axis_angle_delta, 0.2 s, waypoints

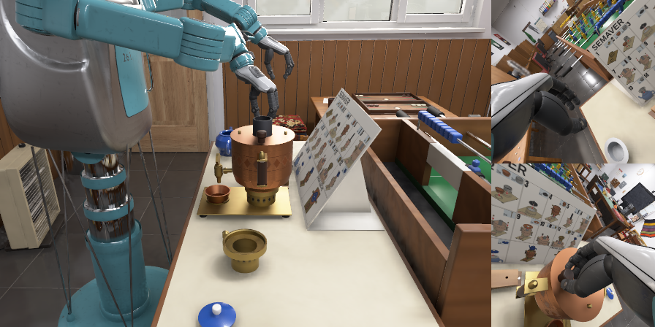R 476 -17 236, 0 0 -100, 76 -65 0, 17, tips 15 30 124, 24 64 125, 6 61 125. L 534 336 284, 8 0 -100, -100 1 -8, 28, tips 16 -25 124, 24 -68 125, 6 -68 126. Base. Camera 471 -1015 529, -4 92 -40, 100 4 -1

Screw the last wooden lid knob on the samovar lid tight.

right position: -0.1 0.0 0.0; rotation: -0.50 0.86 0.12 0.1; gripper: 0.2; thumb: 0.1 0.5 -0.1; index: -0.1 -0.3 -0.2; middle: 0.0 -0.2 -0.1
left position: 0.0 0.0 0.0; gripper: 2.7; thumb: 0.0 0.0 0.1; index: 0.0 0.1 0.0; middle: 0.0 0.0 0.0
base: 0.0 0.0 0.0
